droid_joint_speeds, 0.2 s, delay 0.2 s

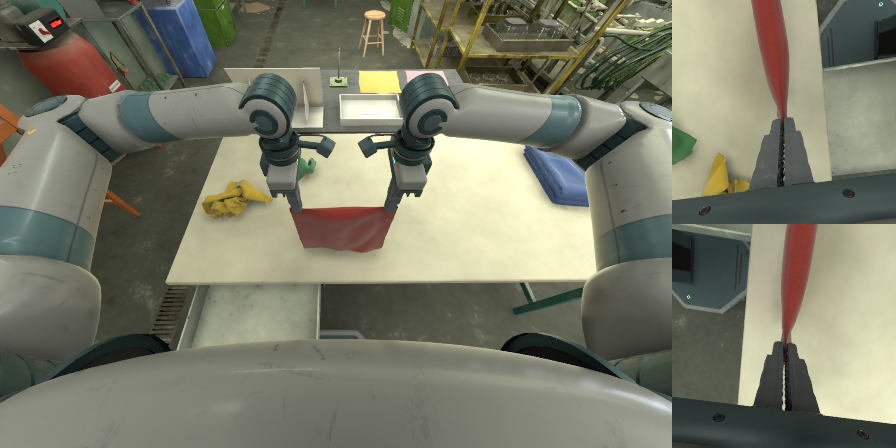R joints 82 37 -80 130 87 -98 2, 461 -137 1105, 2 0 -100, 100 1 2, 4. L joints 82 31 -80 128 86 -98 6, 461 98 1105, 3 0 -100, -100 0 -3, 3. Torso joints 848. Base. Head 0 58. Camera 126 0 1558, 53 0 -85, 0 -100 0

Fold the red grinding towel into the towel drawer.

[0.03, -0.06, 0.02, 0.05, 0.05, -0.01, 0.11, 1.00, 0.03, 0.04, 0.02, 0.08, 0.06, 0.00, 0.05, 0.99, 0.001, 0.000, 0.000, 0.00, 0.00, 0.00]
